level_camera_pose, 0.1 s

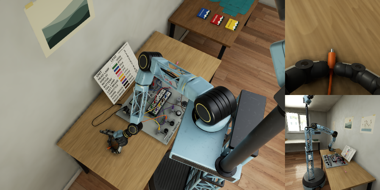R -225 1647 578, -66 71 -24, -46 -14 88, 6, tips 0 -17 158, 30 125 156, 0 12 160, -30 125 157. Base. Camera 1657, 0 85 53, 100 0 0
R444912394434571476454486588006t500500500i500500500m500500500r500500500 B500500500

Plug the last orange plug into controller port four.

R444912394434571476454486588000t500503500m500496500
